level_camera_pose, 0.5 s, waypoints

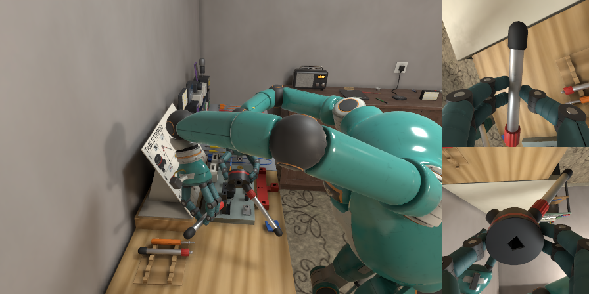R 62 493 741, -4 43 -90, 100 -1 -5, 56, tips 0 -39 145, 12 35 146, -12 34 146. L -37 499 566, 22 93 -30, -83 34 44, 9, tips 0 12 144, 12 -14 146, -12 -14 146. Base. Camera 747, 1 47 88, 100 -1 0
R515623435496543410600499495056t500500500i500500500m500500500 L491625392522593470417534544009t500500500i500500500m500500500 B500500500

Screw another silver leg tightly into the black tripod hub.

R515623435496543410600499495041t500538487i500469490m500469490 L509605389534585459407535496000t500468479i500526486m500526486
